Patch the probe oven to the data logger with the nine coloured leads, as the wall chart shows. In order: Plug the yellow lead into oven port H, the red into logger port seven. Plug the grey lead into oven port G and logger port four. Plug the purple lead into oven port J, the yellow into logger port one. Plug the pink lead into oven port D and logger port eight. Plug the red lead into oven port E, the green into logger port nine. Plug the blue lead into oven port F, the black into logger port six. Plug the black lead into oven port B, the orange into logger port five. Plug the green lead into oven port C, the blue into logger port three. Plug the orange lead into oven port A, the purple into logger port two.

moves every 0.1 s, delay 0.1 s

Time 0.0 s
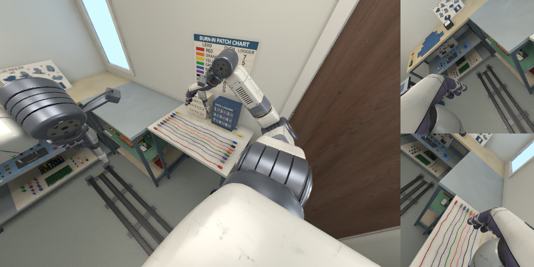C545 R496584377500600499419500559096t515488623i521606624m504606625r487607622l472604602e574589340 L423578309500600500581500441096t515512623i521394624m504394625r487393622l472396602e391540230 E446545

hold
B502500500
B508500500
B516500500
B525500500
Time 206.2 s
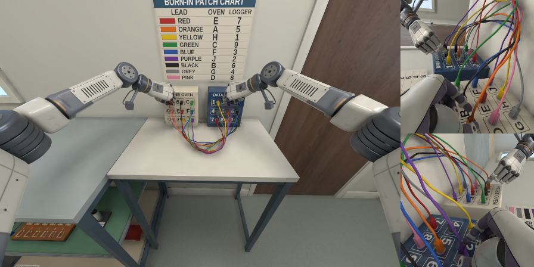C534 R536561404494571570400500492008t515531625i515564626m507544573r490541565l478539559e598540303 L463562403509571570401500512007t515469624i516438625m507457574r490460566l478461558e401542303 E500534

R502488487i500499500 L497488487
R506479478 L494479478
R509472469m500499501 L490473470
R512472464 L486472465e474486476
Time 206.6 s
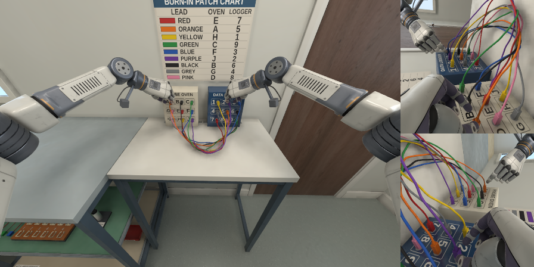C534 R538556398494571571400500492007t515531625i516563625m507544574r490541566l478540559e602538300 L462557397509570570401500512007t515469624i516438625m507457574r490460566l478461559e397540300 E500534

R514476462 L484476462e473487474
R515482464 L484481464
R513485468e521493477 L485486469
R511489475e516494481 L488489475
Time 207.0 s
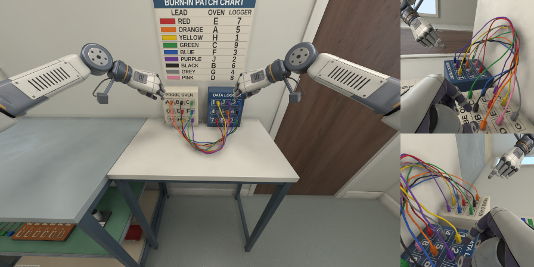C534 R543546383494570571400500492007t515531625i516562625m507543575r490541566l478540559e613535291 L455547382509570571401500512007t515469624i516438625m507457574r490460566l478461559e386536290 E500534

R508492481 L491492481
R505496488 L494495488
R502498494 L497498495
R501500499
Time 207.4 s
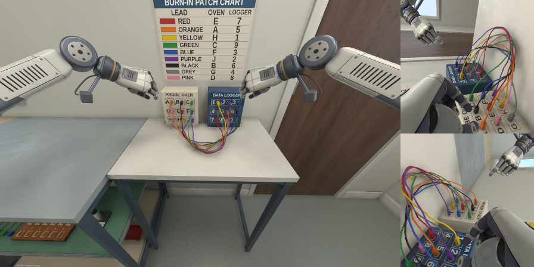C534 R546543376494570571400500492007t515531625i516562625m507543575r490541566l478540559e618533285 L452544375509570571401500512007t515469624i516438625m507457574r490460566l478461559e381535284 E500534

hold
hold
hold
hold
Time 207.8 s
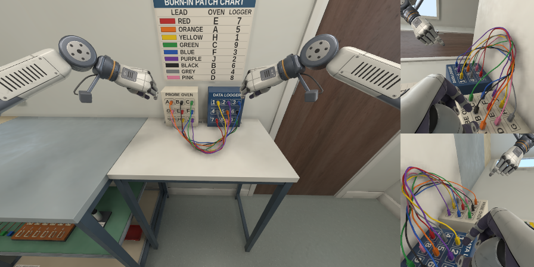C534 R546543376494571570400500492007t515531625i516562625m507543575r490541566l478540559e618533284 L452544375509571570401500512007t515469624i516438625m507457574r490460566l478461559e381535284 E500534

hold
hold
hold
hold
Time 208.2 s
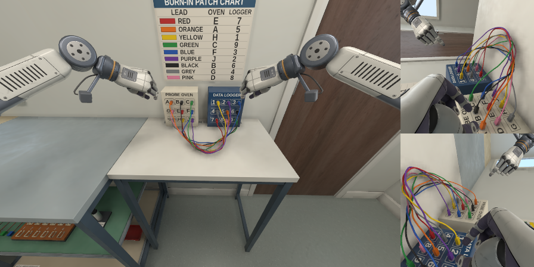C534 R546543376494571570400500492007t515531625i516562625m507543575r490541566l478540559e618533284 L452544375509571570401500512007t515469624i516438625m507457574r490460566l478461559e381535284 E500534

hold
hold
hold
hold
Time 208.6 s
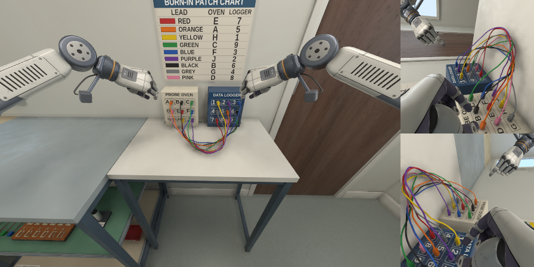C534 R546543376494571570400500492007t515531625i516562625m507543575r490541566l478540559e618533284 L452544375509571570401500512007t515469624i516438625m507457574r490460566l478461559e381535284 E500534

done
